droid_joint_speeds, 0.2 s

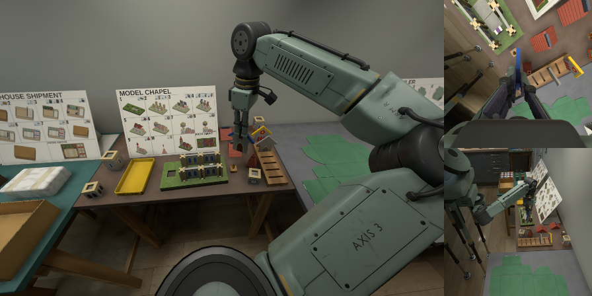R joints 74 116 -69 103 121 -103 -19, 640 -111 1052, 0 -1 -100, 83 -55 1, 6. Torso joints 612. Base. Head -5 43. Camera 239 -7 1347, 73 -7 -68, -9 -100 0

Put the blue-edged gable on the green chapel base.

[-0.26, 0.03, 0.06, 0.15, 0.09, 0.06, 1.14, 1.00, 0.000, 0.000, 0.000, 0.00, 0.00, 0.00]
